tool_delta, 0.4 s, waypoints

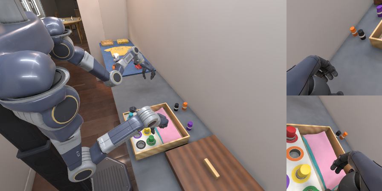R 69 606 462, 1 100 0, 58 -1 81, 44, tips 15 18 124, 23 77 125, 6 76 125, -10 40 66, -22 39 59. L 37 569 943, 0 100 0, -100 0 6, 36, tips 15 -22 124, 21 -72 125, 4 -72 125, -13 -72 122, -27 -74 109. Base. Camera 750, 0 63 78, 100 1 0

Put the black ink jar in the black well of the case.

R498506503501500500499t500500500i500500500m500499500r500500499l500500500 L496495505500500500501t500500500i500500500m500500500r500500500l500500500 B578510500
